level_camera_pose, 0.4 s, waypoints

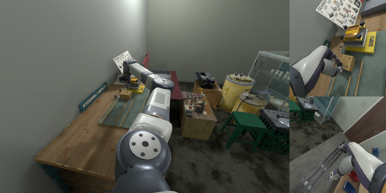R 570 279 -19, 0 100 0, 99 0 12, 96, tips 15 -12 123, 21 106 124, 4 106 125, -13 107 122, -28 104 102. L -137 418 842, -1 100 3, 54 3 -84, 7, tips 15 -31 124, 16 -61 125, 6 -44 67, -9 -41 59, -21 -41 53. Base. Head 83 31. Camera 551, 0 52 85, 100 0 0
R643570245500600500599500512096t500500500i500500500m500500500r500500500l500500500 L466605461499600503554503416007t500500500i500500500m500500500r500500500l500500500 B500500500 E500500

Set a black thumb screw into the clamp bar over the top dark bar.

L469601461499600503548503412000t501488497i502512497m500499498r499499498
